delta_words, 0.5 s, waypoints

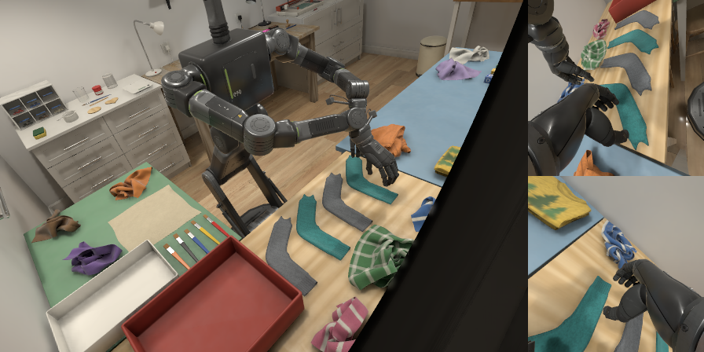R 276 726 788, -1 100 0, 72 1 -69, 56, tips 15 11 125, 21 82 125, 4 83 125, -12 83 122, -27 85 109. L 230 739 972, 0 100 0, 14 0 99, 56, tips 15 -12 124, 21 -82 125, 4 -83 125, -12 -83 122, -27 -85 109. Base. Camera 1619, -11 64 76, 99 17 0

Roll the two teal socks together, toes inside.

R right 12 down 45 away 2 tipaway 0 open 1t500499500i500500500m500499500r500500500 L left 4 down 34 away 1 cw 3 open 1t500500500i500500500m500500500r500500500
